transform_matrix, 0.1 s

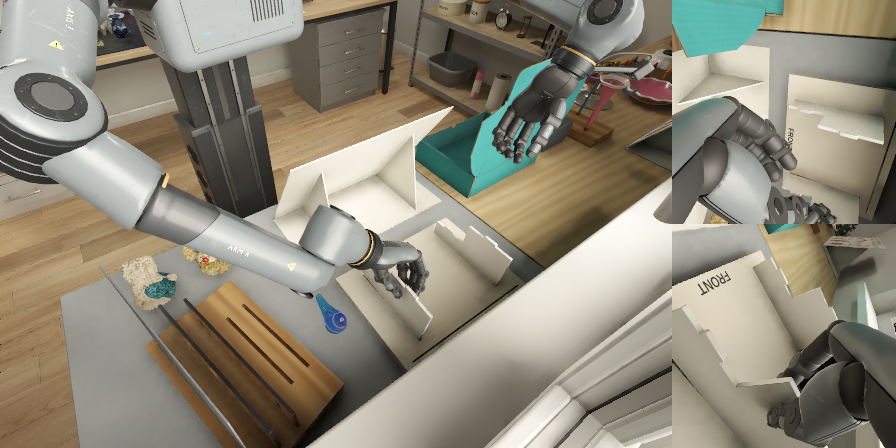R 568 -14 103, 41 1 -91, 6 100 3, 0, tips 17 40 123, 24 56 125, 6 55 124, -13 55 121. L 591 249 299, 28 -77 -57, 63 -29 72, 24, tips 17 -26 123, 25 -67 125, 6 -67 125, -14 -67 121. Base. Camera 755 -336 665, -51 45 -73, 66 75 0
right matrix: -0.911 0.063 0.407 0.568 0.071 0.997 0.006 -0.014 -0.406 0.034 -0.913 0.103; gripper: 0.000; thumb: 0.017 0.040 0.123; index: 0.024 0.056 0.125; middle: 0.006 0.055 0.124; ring: -0.013 0.055 0.121
left matrix: 0.721 0.632 0.283 0.591 0.561 -0.294 -0.774 0.249 -0.406 0.717 -0.567 0.299; gripper: 0.024; thumb: 0.017 -0.026 0.123; index: 0.025 -0.067 0.125; middle: 0.006 -0.067 0.125; ring: -0.014 -0.067 0.121
base: 0.000 0.000 0.000

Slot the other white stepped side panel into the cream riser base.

right matrix: -0.909 0.063 0.412 0.569 0.067 0.998 -0.005 -0.012 -0.411 0.023 -0.911 0.098; thumb: 0.024 0.080 0.100; index: 0.022 0.030 0.112; middle: 0.006 0.045 0.118; ring: -0.012 0.049 0.118
left matrix: 0.721 0.632 0.283 0.590 0.561 -0.294 -0.774 0.249 -0.406 0.717 -0.567 0.299; gripper: 0.025; middle: 0.006 -0.066 0.124; ring: -0.014 -0.066 0.121
